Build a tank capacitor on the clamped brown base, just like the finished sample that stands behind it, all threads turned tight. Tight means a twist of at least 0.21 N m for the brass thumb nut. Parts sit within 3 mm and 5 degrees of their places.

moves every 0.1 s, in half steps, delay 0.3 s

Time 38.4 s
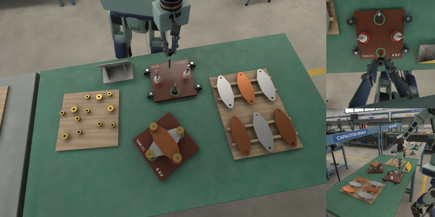C571 R506617351500600500407500462021e478484405

R500520500
R500520500
R500528500
R499538498
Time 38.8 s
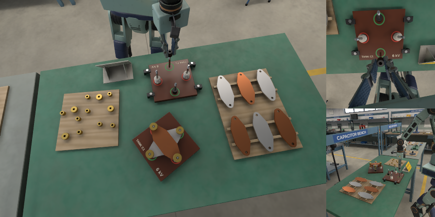C571 R506620351500600500407500462021e479485403

R499548498
R500554500
R500552500
R500546500
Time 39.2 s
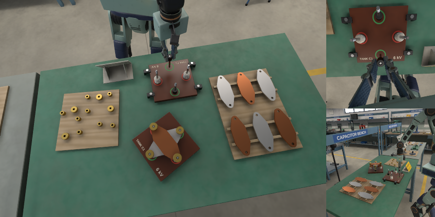C571 R506627351500600500407500462021e482487400

R500534500
R500520500
hold
hold
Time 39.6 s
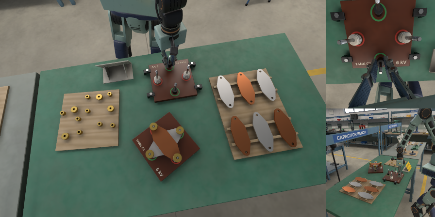C571 R506639351500600500407500462021e488492391

hold
hold
R500500500500500500511
hold
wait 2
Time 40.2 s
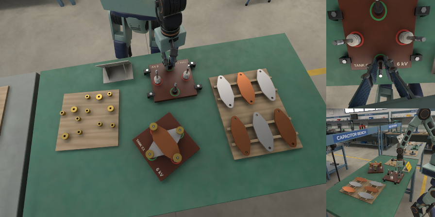C571 R506639351501600500407500462021e488493390

hold
hold
R500488500
R500470500
R500442500
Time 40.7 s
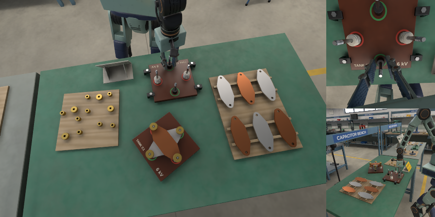C571 R506639351501600500407500462032e488493390

R500420500
R508408497500502500500
R519410488501504502538
R548440471501506502500
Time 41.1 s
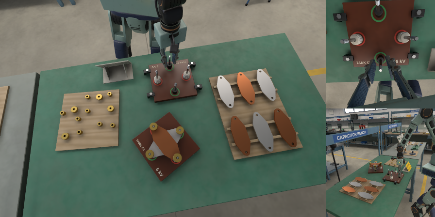C571 R506632351501600500407500462032e485489395

R576474454501508502500
R593494447500510500500
R594500446500510500500e563534464
R591500448500508500500e564538466
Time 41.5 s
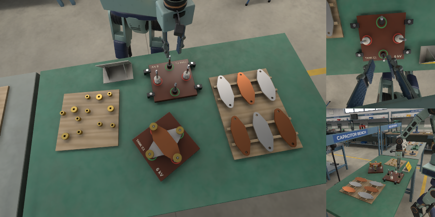C571 R510614348501600499406500465044e480485404

R594502448499508498500
R591502448499508498500
R591504448499508498500
R591512448499510498500
